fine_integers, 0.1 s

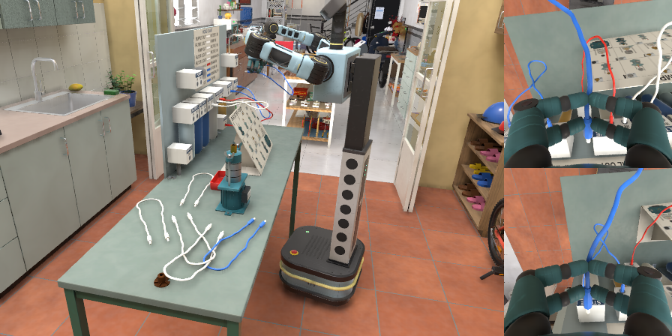R 502 -231 377, 4 1 -100, -18 98 0, 0, tips 19 -6 108, 19 7 108, -19 10 107, -19 -11 107. L 459 32 377, 0 0 -100, -13 99 0, 0, tips 18 7 107, 19 -7 107, -19 -11 107, -19 11 107. Base. Camera -393 1858 722, 39 -83 -40, -90 -43 3
50235,-23050,37737,-2745,30851,50,0,1869,-637,10754,1857,671,10766,-1857,1024,10714,-1857,-1121,10716,45852,3190,37673,2009,-31341,-42,0,1846,692,10675,1857,-684,10686,-1857,-1062,10692,-1857,1071,10669,0,0,0

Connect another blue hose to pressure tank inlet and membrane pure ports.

49987,-23089,37853,-2747,30823,62,0,1874,524,9757,1857,-1037,9017,-1857,-731,9152,-1857,711,9149,45609,3167,37787,2004,-31370,-54,0,1837,-388,9759,1857,980,9052,-1857,746,9076,-1857,-687,9126,2212,-95,506
